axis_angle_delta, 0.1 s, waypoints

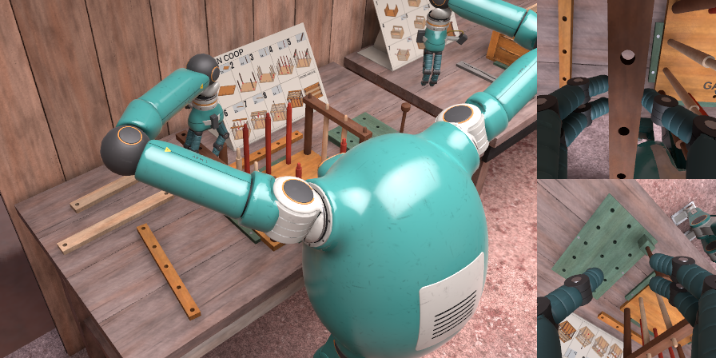R 327 -435 324, 0 1 -100, -79 62 0, 41, tips 0 -30 145, 12 28 147, -12 29 146. L 396 222 285, 0 3 -100, 11 -99 -3, 24, tips 0 20 145, 12 -21 146, -12 -21 147. Base. Camera -633 702 1179, 64 -41 -65, -54 -84 -1

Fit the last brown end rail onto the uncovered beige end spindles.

right position: 0.0 0.0 0.1; rotation: 0.32 -0.95 -0.04 0.1; gripper: 4.1; thumb: 0.0 0.0 0.0; index: 0.0 0.1 0.0; middle: 0.0 0.1 0.0
left position: -0.3 -4.8 0.6; rotation: -0.15 -0.07 -0.99 3.2; gripper: 1.0; thumb: 0.0 -2.2 -1.0; index: 0.0 1.9 -0.7; middle: 0.0 1.8 -0.6
base: 0.0 0.0 0.0
